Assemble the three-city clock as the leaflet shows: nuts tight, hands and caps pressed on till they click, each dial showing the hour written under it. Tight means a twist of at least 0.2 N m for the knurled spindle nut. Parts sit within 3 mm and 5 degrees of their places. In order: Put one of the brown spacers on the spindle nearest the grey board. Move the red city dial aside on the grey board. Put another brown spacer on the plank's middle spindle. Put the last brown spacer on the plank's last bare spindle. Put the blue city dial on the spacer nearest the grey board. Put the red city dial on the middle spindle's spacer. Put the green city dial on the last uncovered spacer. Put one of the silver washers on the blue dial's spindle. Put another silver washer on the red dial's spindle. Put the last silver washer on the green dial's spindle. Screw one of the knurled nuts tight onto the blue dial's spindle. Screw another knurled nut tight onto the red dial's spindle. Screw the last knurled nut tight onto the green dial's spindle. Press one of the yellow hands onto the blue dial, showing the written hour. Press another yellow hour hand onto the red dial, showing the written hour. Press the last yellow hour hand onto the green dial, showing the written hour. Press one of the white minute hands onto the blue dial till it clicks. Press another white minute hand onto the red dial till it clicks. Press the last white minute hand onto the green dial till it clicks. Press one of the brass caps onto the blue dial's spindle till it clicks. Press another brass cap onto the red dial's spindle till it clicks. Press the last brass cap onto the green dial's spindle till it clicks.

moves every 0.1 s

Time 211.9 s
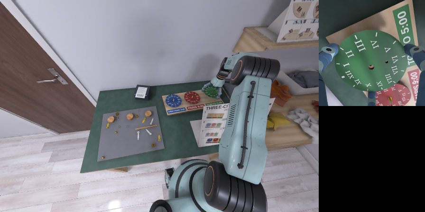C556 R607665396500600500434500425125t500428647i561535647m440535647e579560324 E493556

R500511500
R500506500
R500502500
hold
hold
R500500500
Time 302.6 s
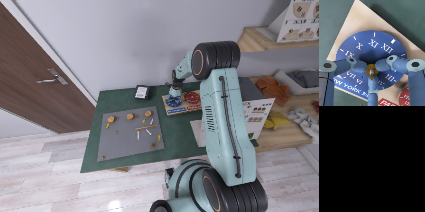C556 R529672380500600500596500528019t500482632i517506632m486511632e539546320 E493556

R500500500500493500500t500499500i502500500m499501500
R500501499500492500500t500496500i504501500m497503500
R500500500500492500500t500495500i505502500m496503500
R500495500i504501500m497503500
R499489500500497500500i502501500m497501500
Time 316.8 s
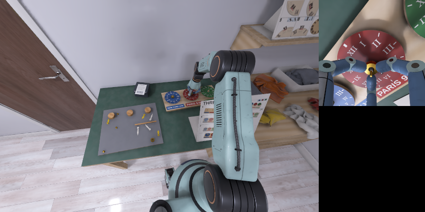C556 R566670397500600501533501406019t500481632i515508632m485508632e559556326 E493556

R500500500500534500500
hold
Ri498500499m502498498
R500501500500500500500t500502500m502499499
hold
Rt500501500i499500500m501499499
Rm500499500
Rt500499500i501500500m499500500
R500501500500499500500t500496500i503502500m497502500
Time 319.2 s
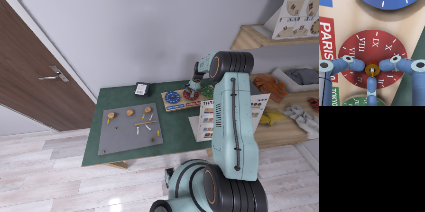C556 R566671397500600499507501600030t500477632i520511632m480511633e559557327 E493556

R500500500500441500500
R500500500500441500500
R500501500500442500500
R499501500500442500500
R499500500500442500500
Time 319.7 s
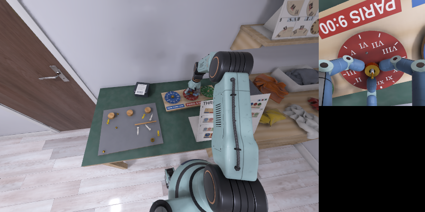C556 R566671397501600499414501550030t500477632i520511632m480511633e558557327 E493556

R500500500500442500500
R500500500500442500500
R500501500500442500500
R500501500501441500500
R500500500501442500500
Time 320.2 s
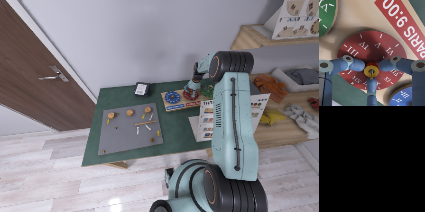C556 R566671397501600501417501445030t500477632i520511632m480511633e558557327 E493556

R500500500500442500500
R500500500500446500500
R500500500500467500500
R501500500500488500500
R500500500500498500500
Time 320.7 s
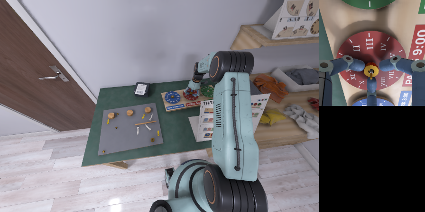C556 R566671397500600500466501406030t500477632i520511632m480511633e558556327 E493556

R500500500
Rt500505501i496498501m505498500
hold
R500500500500501500500t500504500i496498500m505497500
R500500500500502500500t500499500i495497500m501500500
R500500500500507500500m500500499
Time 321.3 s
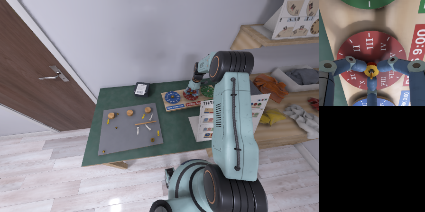C556 R566671397500600501465501407022t500480633i516509633m483510634e558556327 E493556

R500500500500527500500t500502498i498499498m503498497
R500501500500548500500t500505497i496498496m506496496
R500501500500557500500i494498495m507495496
R500500500500559500500t500504498i493497496m508495496
R500500500500559500500t500505498i493497496m508494496
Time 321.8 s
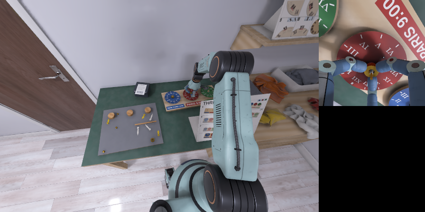C556 R566671397501600501407501464020t500481632i515508632m484510632e558556327 E493556

R500500500499558500500m508494495
R501500500499559500500
R501500500500559500500
R501500500500559500500i492497496
R501501500500559500500
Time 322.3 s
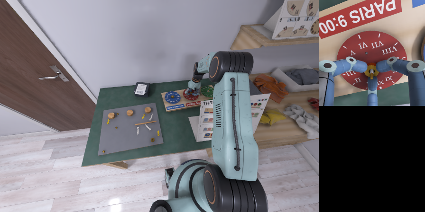C556 R566671397501600500426501567020t500482632i515508632m485510633e558557327 E493556

R501501500500559500500
R501500500500559500500
R501500499500559500500
R501501499500559500500
R501501499500559501500
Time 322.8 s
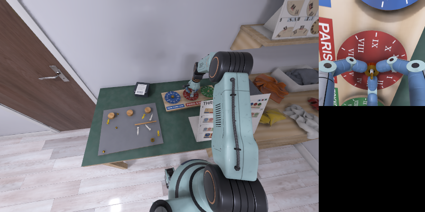C556 R566671397500600500529500596020t500482632i515508633m485510632e558557327 E493556

R501500499500558501500
R501500499500559500500
R501501499499559500500
R501501499500559500500
R501501499500559500500
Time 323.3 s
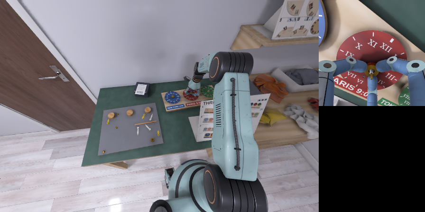C556 R566671397500600500599500517020t500482632i515508633m485510632e559557327 E493556

R500500499500559500500
R500500499500558500500
R500501499500558500500
R500501499500558500500
R500500499500559500500
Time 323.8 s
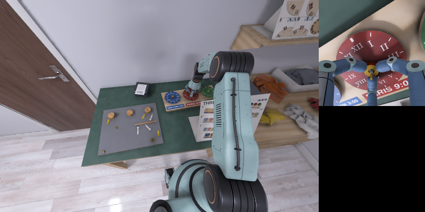C556 R566671397500600501559501419020t500481632i515508632m485509632e559557327 E493556

R500500499500555500500
R500501500500534500500
R500501500499512500500
hold
R500500500500500500500t500505497i492499496m509496495
